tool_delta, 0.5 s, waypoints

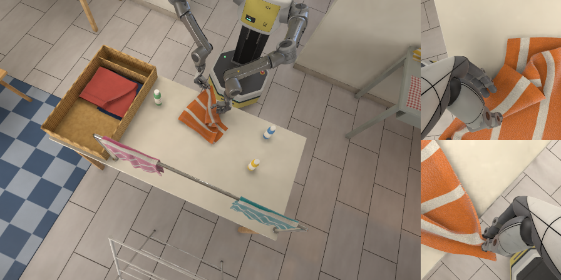R 126 1406 880, 70 61 -36, -66 76 0, 0, tips 17 44 136, 26 56 136, 8 57 137, -11 52 131. L 170 1355 701, -71 70 0, -70 -71 3, 37, tips 14 -24 134, 25 -78 136, 6 -78 135, -11 -79 132. Base. Camera 2218, 10 93 34, 99 -10 0

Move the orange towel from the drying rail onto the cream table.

R499504504500500499500t505537481i494479490m498487493r500500500 L502500510501503498501t500500500i500501500m500500500r500499500 B500500500
